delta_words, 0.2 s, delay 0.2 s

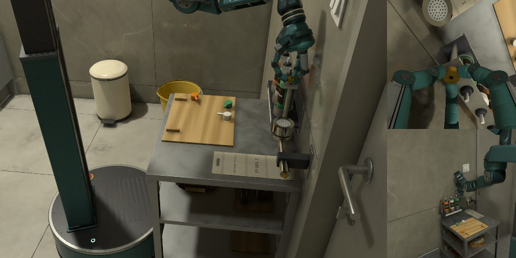R 283 530 951, 8 100 -3, -38 6 92, 18, tips 0 -18 152, 16 9 152, -14 8 152. Base. Camera 773, 1 60 80, 100 -1 0

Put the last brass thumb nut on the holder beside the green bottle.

R down 4 close 15t500515492i484488490m517488489 B500500500
